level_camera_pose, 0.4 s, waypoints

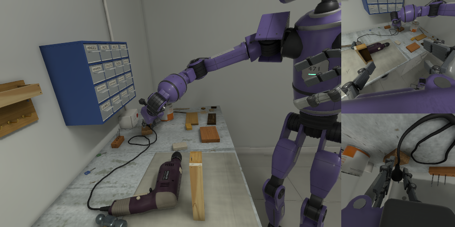R -172 392 926, -35 68 64, -82 10 -56, 30. L 310 133 443, -61 48 63, 56 -30 77, 128. Camera 1331, -4 35 94, 99 10 0
R457598482465568564418510444030 L578533361439548563556470577128

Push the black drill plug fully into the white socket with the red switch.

R455598500467555577440550438000
